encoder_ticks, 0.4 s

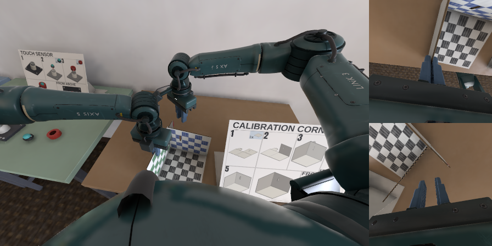R joints 97 29 -104 95 -85 79 -51, 473 -104 173, 0 0 -100, 90 43 0, 20. L joints 92 17 -104 110 -93 79 -118, 362 17 140, 2 3 -100, -51 -86 -4, 2. Torso joints 485. Base. Camera 104 -19 561, 64 -17 -75, -25 -97 0
3146,2377,866,3125,1081,2946,1469,20,3098,2245,866,3297,986,2944,707,2,485,0,0,2048

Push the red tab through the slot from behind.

3078,2275,874,2934,1060,2928,1012,20,3094,2237,858,3294,976,2941,713,0,484,0,0,2048
